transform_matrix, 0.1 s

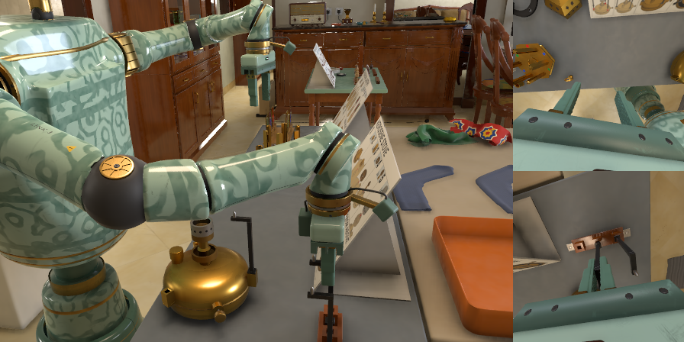R 596 -174 150, 1 -1 -100, -2 -100 1, 8. L 394 365 315, 0 0 -100, -29 -96 0, 62. Base. Camera 604 -757 571, -18 91 -38, 98 18 -4
right matrix: 1.000 -0.023 0.014 0.596 -0.023 -1.000 -0.008 -0.174 0.015 0.007 -1.000 0.150; gripper: 0.008
left matrix: 0.957 -0.289 0.002 0.394 -0.289 -0.957 0.003 0.365 0.001 -0.003 -1.000 0.315; gripper: 0.062
base: 0.000 0.000 0.000

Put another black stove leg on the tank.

right matrix: 1.000 0.030 0.008 0.589 0.030 -0.999 -0.013 -0.164 0.007 0.013 -1.000 0.190; gripper: 0.000
left matrix: 0.957 -0.289 0.002 0.394 -0.289 -0.957 0.003 0.365 0.001 -0.004 -1.000 0.316
